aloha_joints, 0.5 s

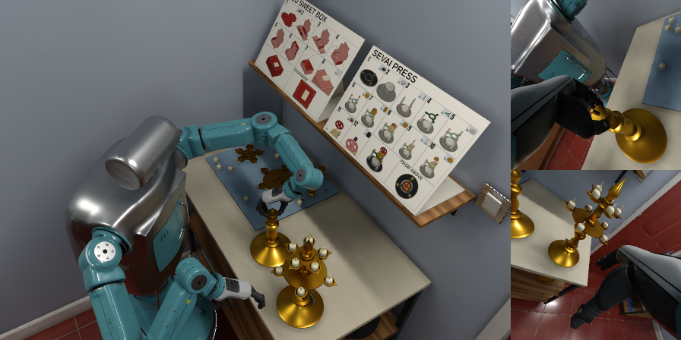R joints 67 45 -30 129 66 -102 35, 462 -194 248, 0 0 -100, 90 43 0, 96, tips 15 -12 123, 21 106 124, 4 106 125. L joints 108 32 -93 82 131 -107 -111, 450 169 220, 0 0 -100, 97 23 0, 25, tips 17 -27 124, 24 -67 126, 6 -67 125. Torso joints 245. Base. Camera 697 -719 1347, -23 67 -71, 95 32 -1
[1.893, 0.552, -1.619, 1.426, 2.284, -1.875, -1.933, 0.26, 0.017, -0.027, 0.124, 0.024, -0.067, 0.126, 0.006, -0.067, 0.125, 1.169, 0.791, -0.529, 2.258, 1.147, -1.783, 0.604, 1.00, 0.015, -0.012, 0.123, 0.021, 0.106, 0.124, 0.004, 0.106, 0.125, 0.245, 0.000, 0.000, 0.000]

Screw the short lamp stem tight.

[1.891, 0.581, -1.612, 1.444, 2.297, -1.831, -1.854, 0.30, 0.017, -0.024, 0.124, 0.024, -0.069, 0.126, 0.006, -0.069, 0.125, 1.169, 0.791, -0.529, 2.258, 1.147, -1.784, 0.605, 1.00, 0.015, -0.012, 0.123, 0.021, 0.106, 0.124, 0.004, 0.106, 0.125, 0.245, 0.000, 0.000, 0.000]
